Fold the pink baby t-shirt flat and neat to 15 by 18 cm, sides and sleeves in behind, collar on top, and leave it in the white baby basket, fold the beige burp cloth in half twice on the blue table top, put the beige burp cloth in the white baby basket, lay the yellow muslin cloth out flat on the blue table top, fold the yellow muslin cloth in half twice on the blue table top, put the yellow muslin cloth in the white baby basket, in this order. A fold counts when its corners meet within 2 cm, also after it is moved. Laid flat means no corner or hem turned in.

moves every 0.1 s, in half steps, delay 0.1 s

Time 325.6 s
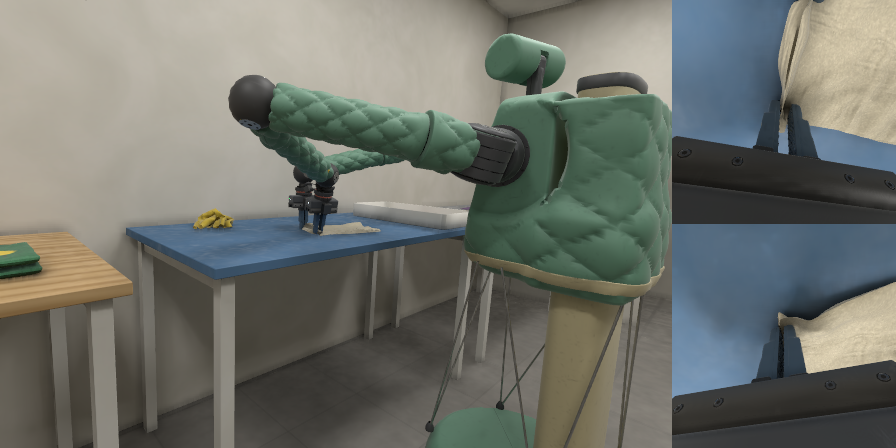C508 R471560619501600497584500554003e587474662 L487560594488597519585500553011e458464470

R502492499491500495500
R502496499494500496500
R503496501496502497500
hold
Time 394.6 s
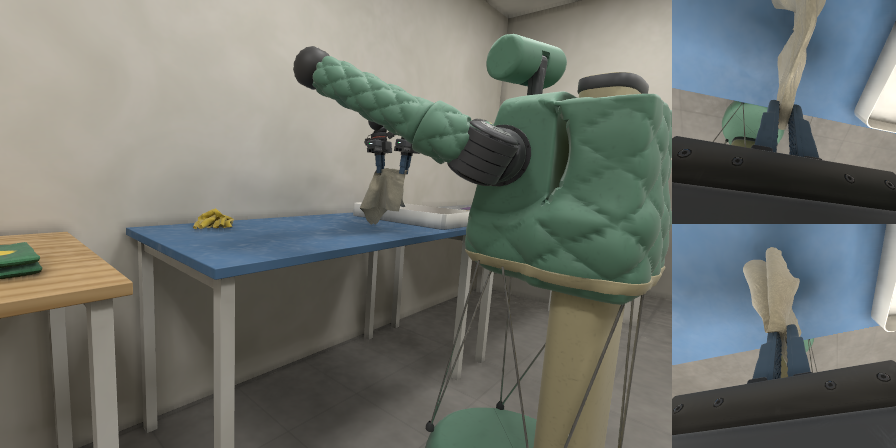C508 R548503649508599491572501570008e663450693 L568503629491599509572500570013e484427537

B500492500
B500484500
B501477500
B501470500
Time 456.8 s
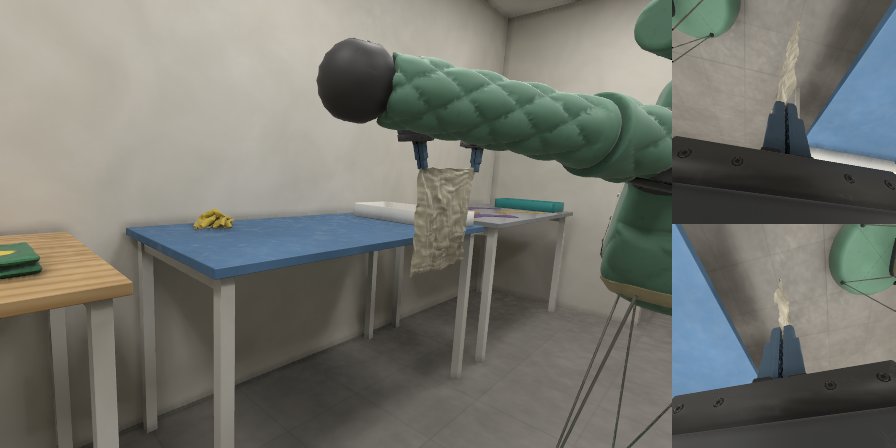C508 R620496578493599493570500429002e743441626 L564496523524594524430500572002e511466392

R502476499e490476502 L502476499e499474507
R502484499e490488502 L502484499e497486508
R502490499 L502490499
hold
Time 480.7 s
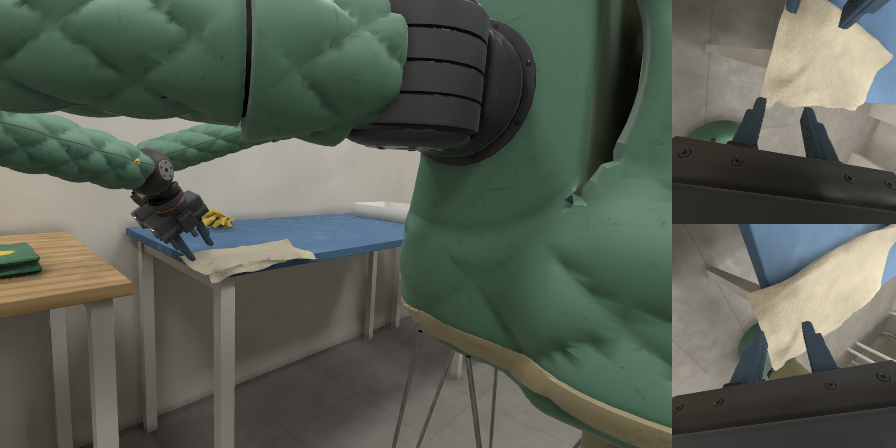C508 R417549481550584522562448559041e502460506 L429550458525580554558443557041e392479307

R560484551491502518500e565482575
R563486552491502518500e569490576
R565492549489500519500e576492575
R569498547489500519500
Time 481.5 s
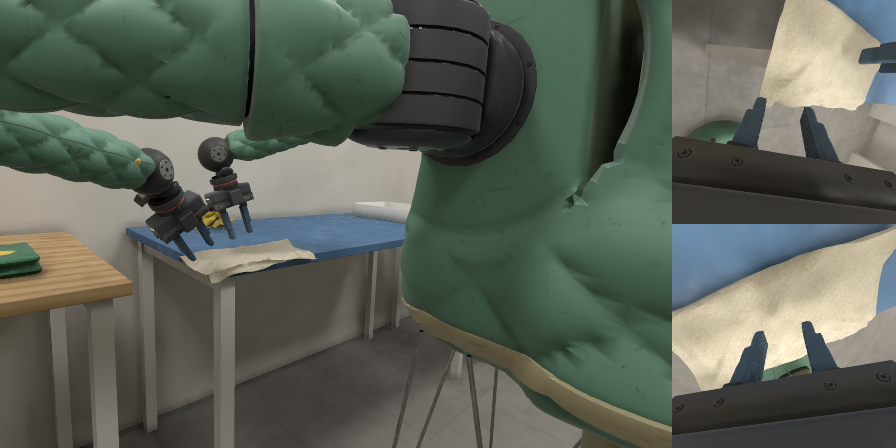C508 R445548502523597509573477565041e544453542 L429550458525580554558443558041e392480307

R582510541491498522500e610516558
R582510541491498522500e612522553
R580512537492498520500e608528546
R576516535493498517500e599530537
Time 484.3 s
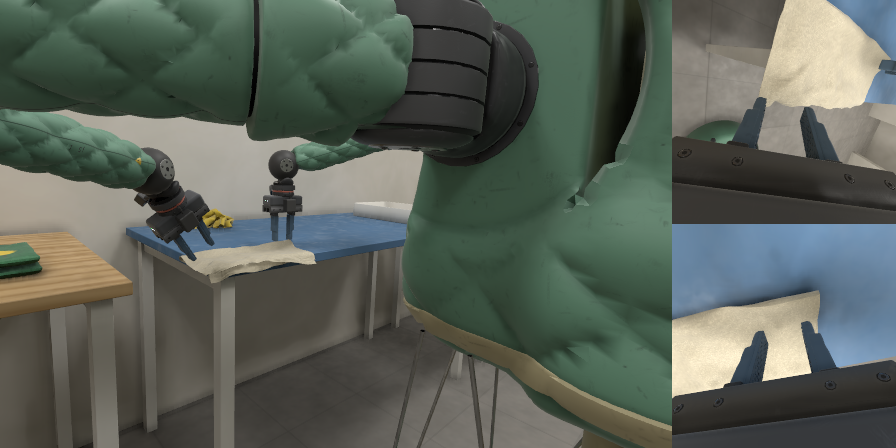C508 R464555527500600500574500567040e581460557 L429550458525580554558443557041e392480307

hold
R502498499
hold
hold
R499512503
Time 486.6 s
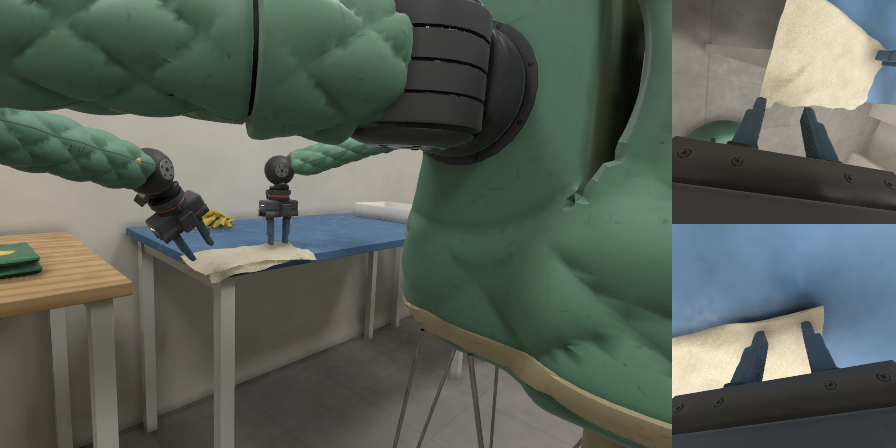C508 R460556530500600500574500567040e578461557 L429550458525580554558443558041e392480307

R498468496501500497500
R495476489500500496503
R483478479501500493500
R475476470504500489505
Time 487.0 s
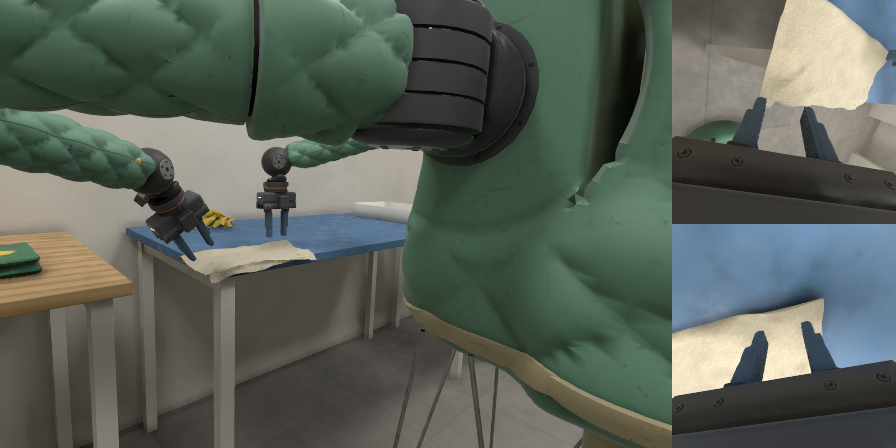C508 R458552528503600501574497567041e574458555 L429550458525580554558443558041e392480307

R465476459507502486500e417486471
R460478453507502483500e402484462
R455482448507500481500e397488456
R452484445508500479504
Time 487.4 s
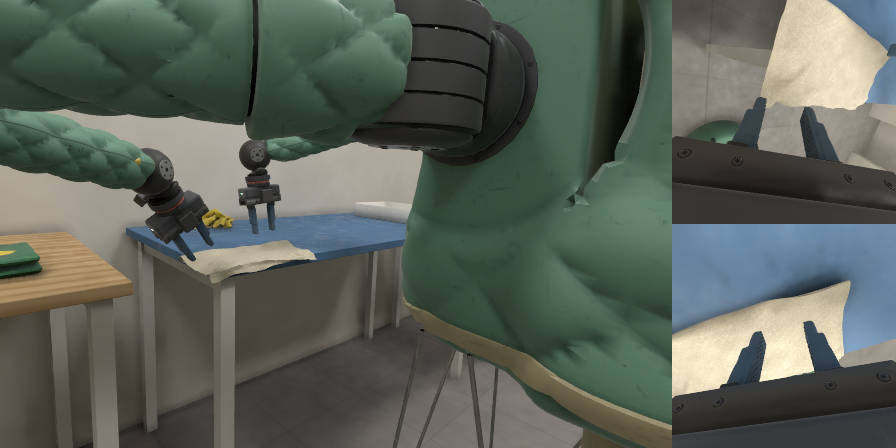C508 R449547518516599506573485566045e557453548 L429550458525580554558443558041e392479307

R450486442508502479500
R451488444508502480500
R452492445509500482500e397508436
R453494447509500482504e398508431 L503498501502500499500
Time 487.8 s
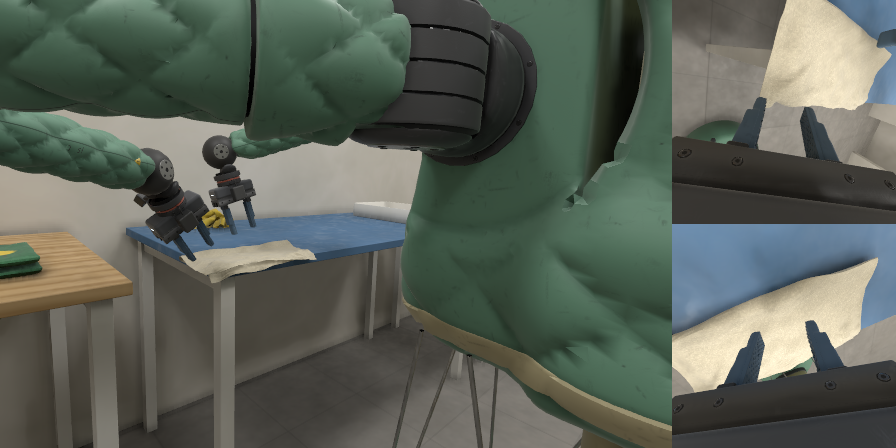C508 R437546506531594511570469564049e536453536 L429550458525580554558443558041e392479307

R450496442511500481500e394516422 L503498501503500496500
R446500437512500479500e392526412 L502500499505500496504
R442500434514500478500e388532400 L500500500508500494500
R443500436515500480503e392534394 L501502502509500491508
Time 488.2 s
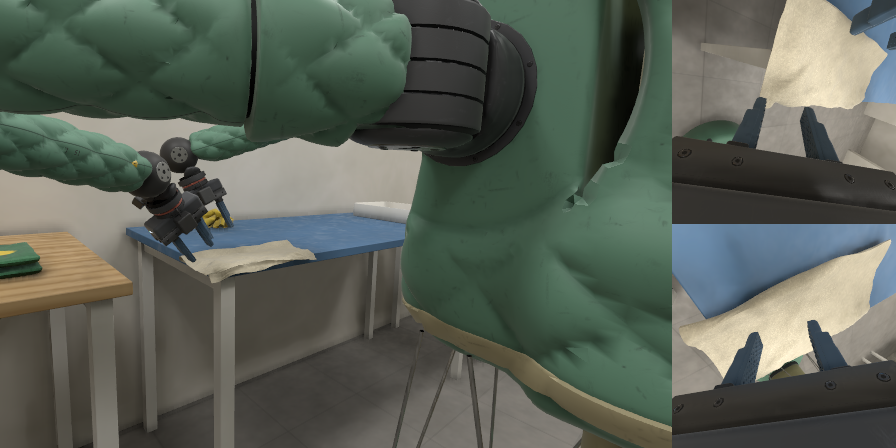C508 R425546492546587519564453561053e514455518 L428551458528577557556438555045e393481305

R447502439513500481500e403538393 L501502502509502491500
R453502447512500483500 L501502502511500490503
R464504457510500489500 L502502504510500489500
R478506473506500493500 L501502502510500489500
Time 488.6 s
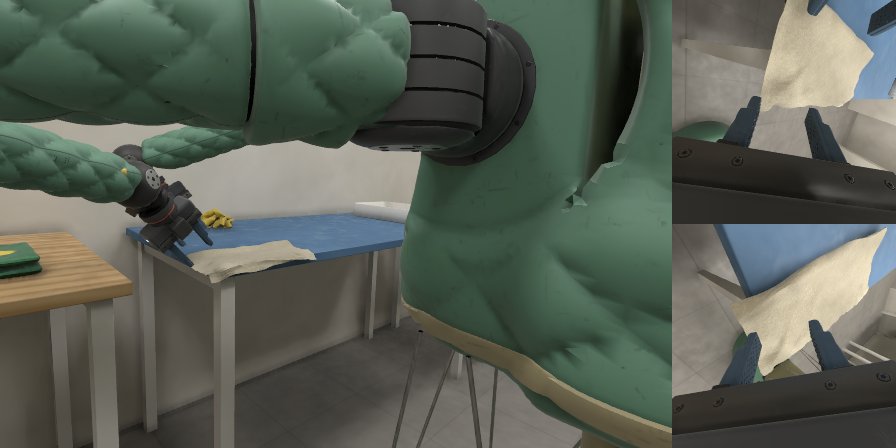C508 R414547480557578527557440555056e498460500 L428552458535570562551430550052e394484303

R487516486 L501502502509500491500
R494528492 L503502501508500494503
R497530495 L503500501506500495500
R501526497e482530475 L502504499505500496500
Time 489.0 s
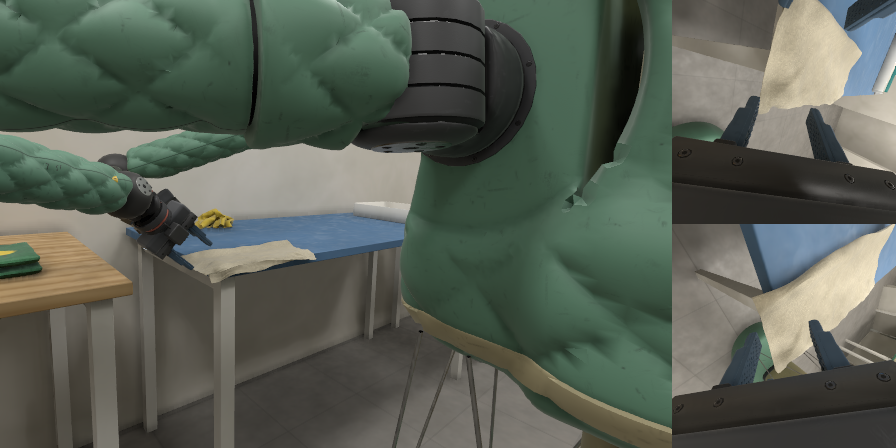C508 R411553478558577527556438555056e495466496 L428553458538564567547424546055e394487300

R502528499 L504518503
R504528500 L506536504
R510530506 L512542507
R515524513 L515536513
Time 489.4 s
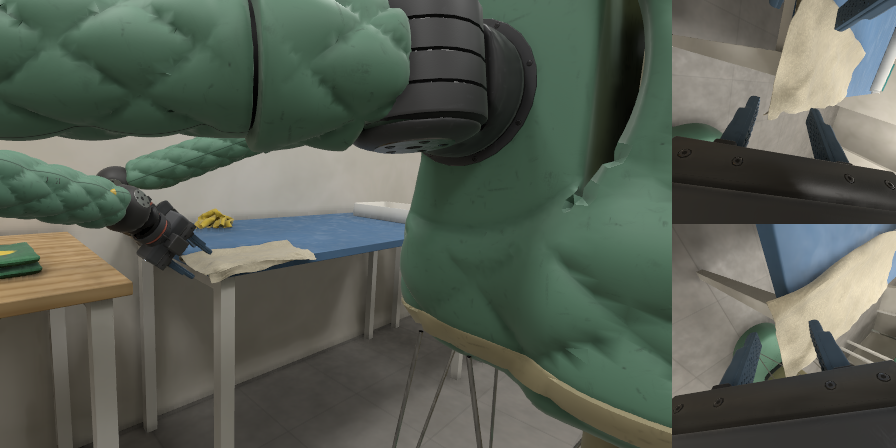C508 R412560478558577527556438555056e494469495 L428560459539563567546423545055e394490302

R522514518 L522522518
R526504521 L529506524e489504538
R526496521 L530496526
R521490517500500500492 L526490521500500500493
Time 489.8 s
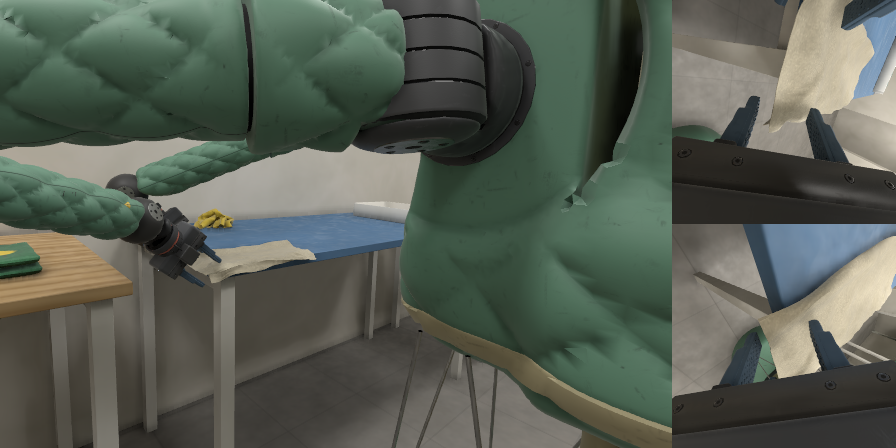C508 R417562483558577527556438555056e498469501 L434563465539563567546423545055e392490309

R515488513e498500496 L519486513
R509486505500500500485e493502490 L510482506500500500490
R504486498 L503480501
R502488499500500500492 L501480497500500500491
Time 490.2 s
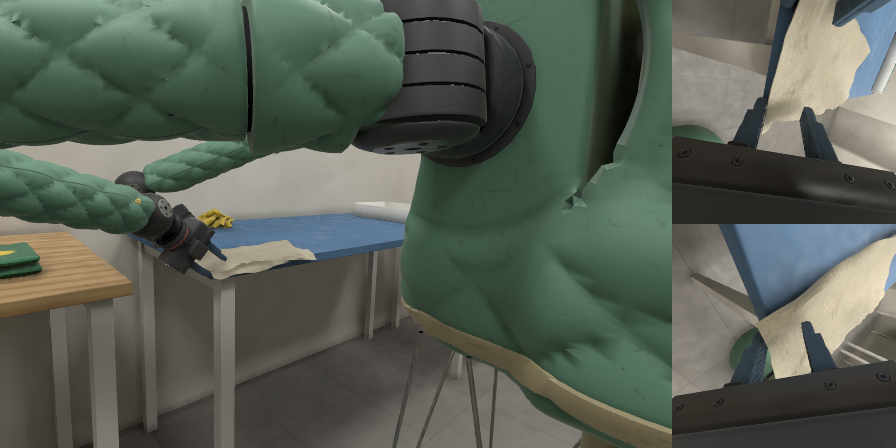C508 R418560484558577527556438555040e499467502 L435561466539563567546423545040e392490310

R499490498 L499482494
R498492496500500500494 L497486495500500500493
R499494494 L498490496
R499496494 L500494496
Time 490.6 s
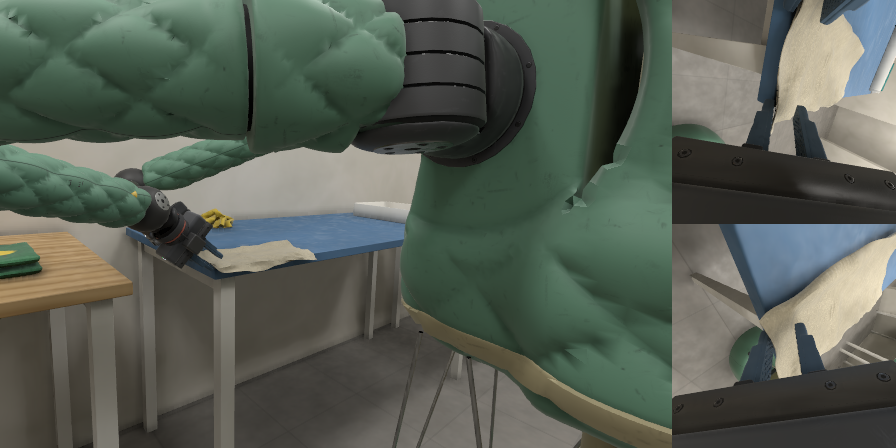C508 R417559483558577527556438555026e499466501 L434558465540562567546423545024e392489309

hold
hold
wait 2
R503496501
R504494500
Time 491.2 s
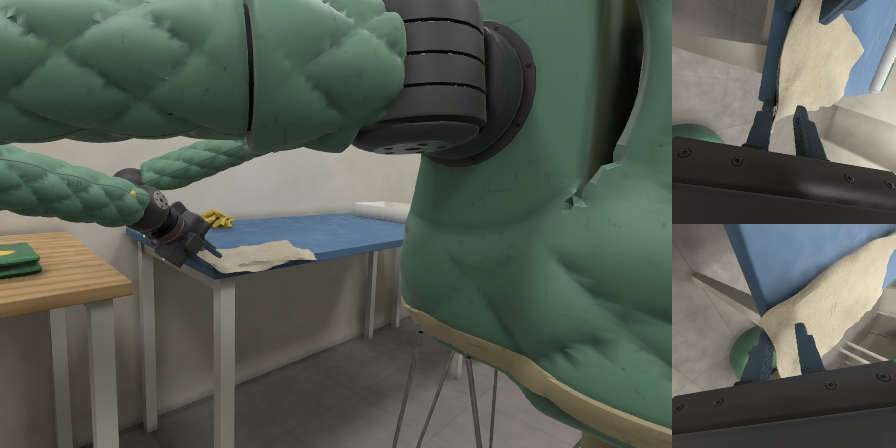C508 R417559483558577527556438555026e498467501 L434558465540562567546423545024e392489308

R504494500
hold
hold
R501498497501500502494 L502500499499500503494
R500500496501500502489 L499502498499500503486
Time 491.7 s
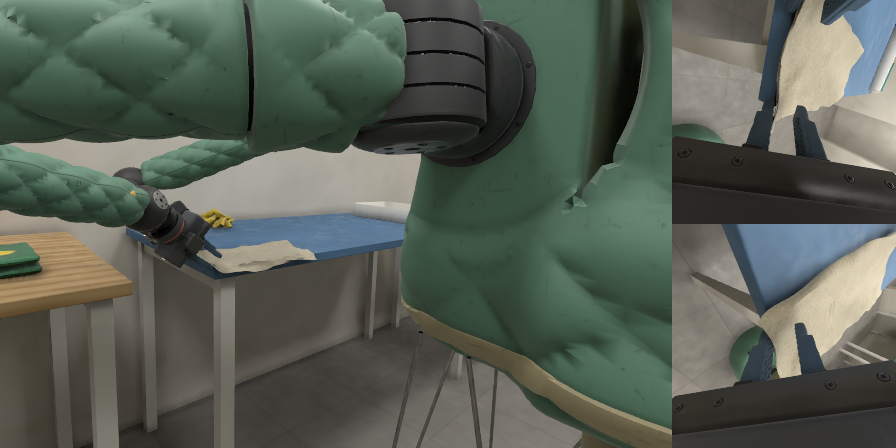C508 R417558483558577527556438555023e498466501 L434558465539563567546423545023e392489308

R500500496500500500500 L500500496500500500500
R499500498500500500495 L500500496500500500491
R498498496 L500498496
R498498496500500500495
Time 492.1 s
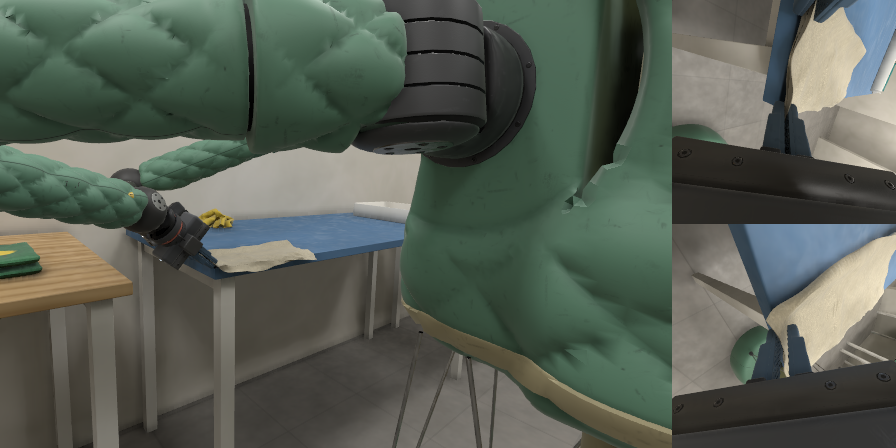C508 R416559482558577528556438555003e498467500 L433559464539563567546423545003e392489307

R501496497500500500495 L502496499
R501494497
hold
R502496499
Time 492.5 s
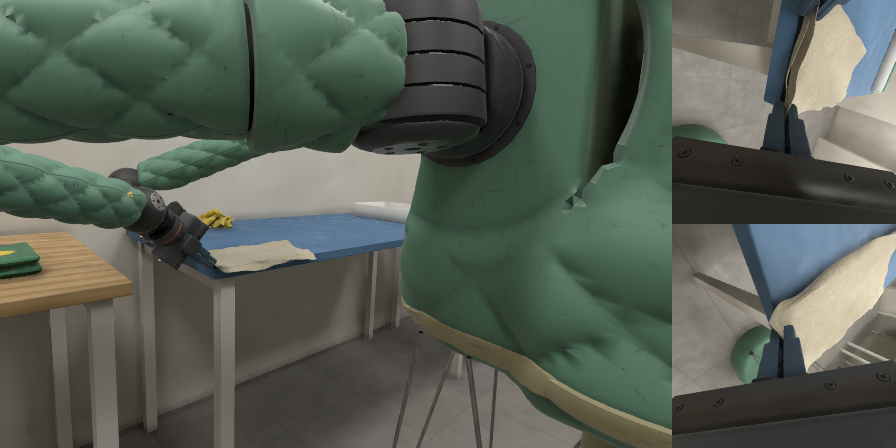C508 R415558482558577528556438555003e497467500 L433559464539563567546423545003e393489307

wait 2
R505490502497500504500 L505490502497500504500
R508480503494500507500 L509480505491500509500e492478526
R511470508491500509500 L513470509485500516500
R514462511486500513500 L517460512481500520500
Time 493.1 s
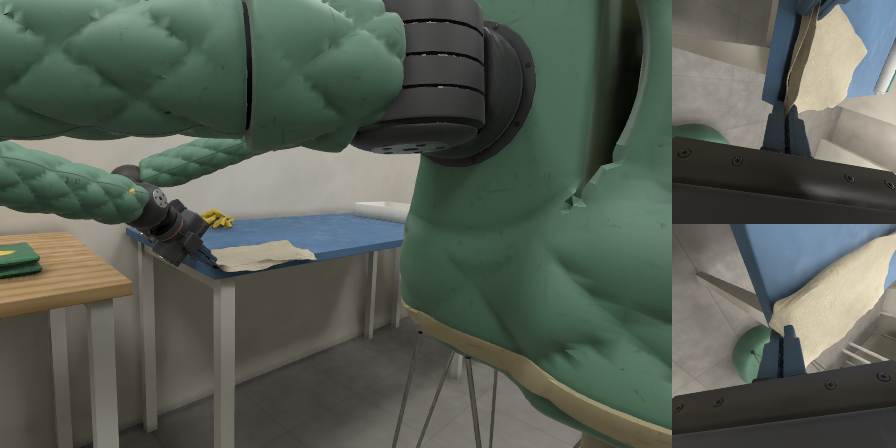C508 R416556482555579526558441557002e500464504 L433556464537567564549427548003e391484311

R518458516484500517500e533482542 L518458514475500523500
R518456514484500517500e534480539 L518456516474500525500
R518458516484502517500 L521458517476500525500
R522460518482502518500 L525460519478500524500
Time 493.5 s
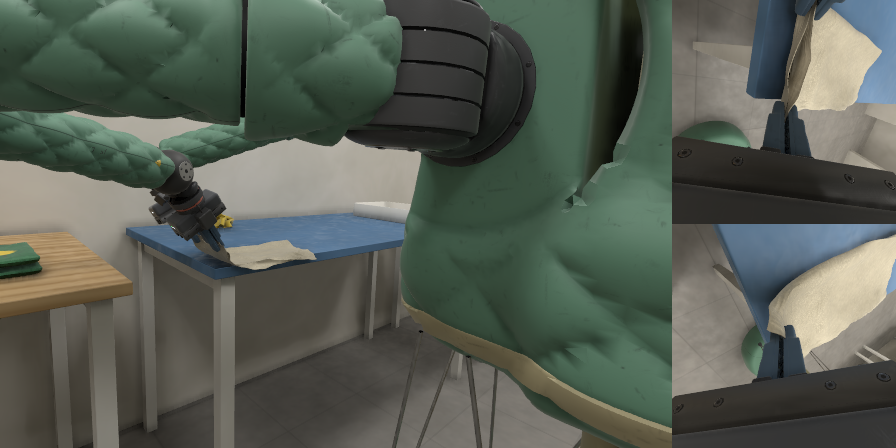C508 R420546486544589514565458563002e511457516 L437547468521584549562449560002e389474324

R529462524482500518500 L527460525476500525500e494448594
R533462528481500520500 L531460527476500525500e499444605
R535464532479500521500 L534466530474500525500e504446615
R535474532479500521500 L535474532474500525500e509452617
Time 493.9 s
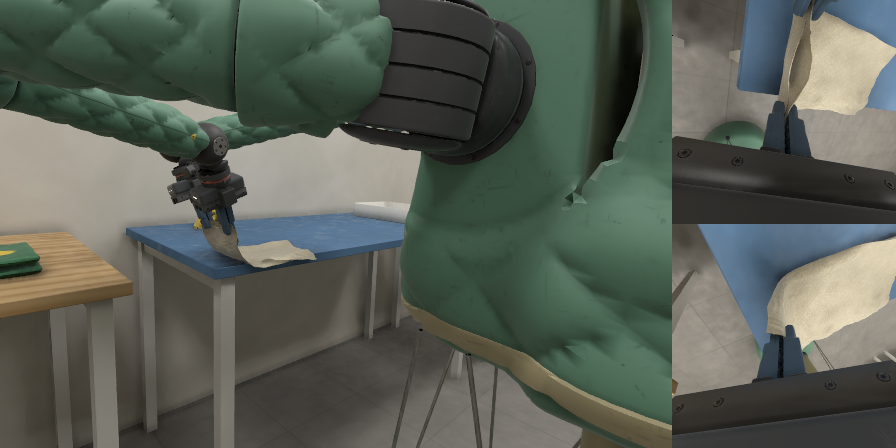C508 R425539491532595502569475568002e527454530 L443540473507593535568470567002e388461345

R534484530477500522500 L534484530477500526500e516456617
R534492530477500522500 L534492530477500526500e522458620
R534496530477500522500 L534496530476500525500e530460623
R534496530478500524500 L534496530474500525500
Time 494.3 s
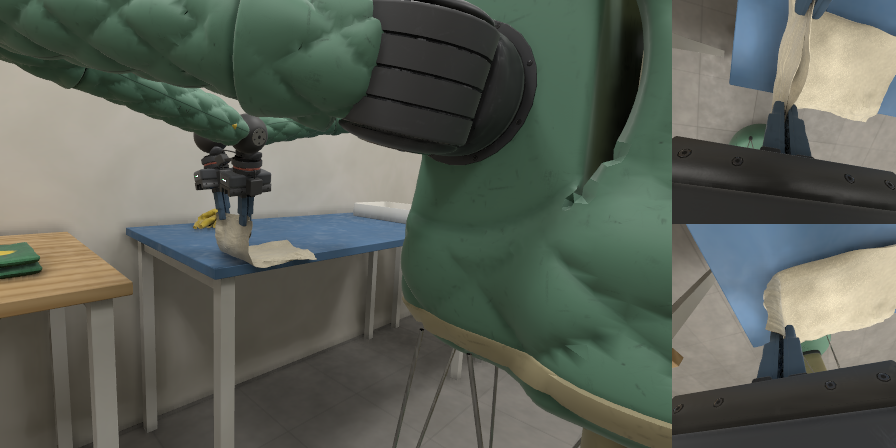C508 R432537498515598486571499570002e545459544 L450537481488598518572496570002e393450371

R535498532478500524500 L537498531474500525500
R537500531477500522500e577550541 L538498533476500525500
R538500533477500522500e577550536 L538500533476500525500
R538502533477500522500e577554532 L538502533478500524500
